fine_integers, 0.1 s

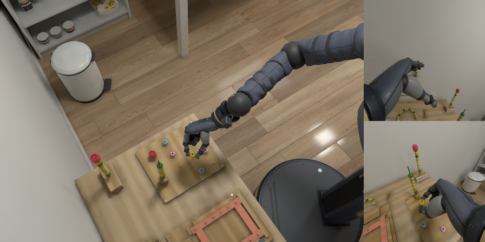R 597 -25 151, 19 64 -74, 96 -29 0, 8, tips 15 29 124, 16 59 126, 7 44 69, -10 40 62, -21 40 56. L 479 311 411, 75 -54 -38, -66 -62 -42, 96, tips 15 12 123, 21 -106 124, 4 -106 125, -13 -107 122, -28 -104 102. Base. Camera 595 351 1154, 3 -44 -90, -100 -2 -3
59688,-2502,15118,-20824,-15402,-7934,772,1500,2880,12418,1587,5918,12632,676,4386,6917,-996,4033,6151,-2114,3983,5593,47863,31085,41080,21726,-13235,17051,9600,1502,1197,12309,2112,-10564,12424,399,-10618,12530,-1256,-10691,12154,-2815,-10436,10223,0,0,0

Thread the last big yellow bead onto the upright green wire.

62986,-1657,19086,-20831,-15406,-7937,0,1556,3315,12326,1676,5334,12396,671,4380,6968,-1005,4036,6182,-2066,3940,5602,47886,31073,41042,21721,-13236,17048,9600,1501,1195,12310,2112,-10563,12425,399,-10616,12531,-1257,-10692,12153,-2815,-10435,10223,-28,0,-3
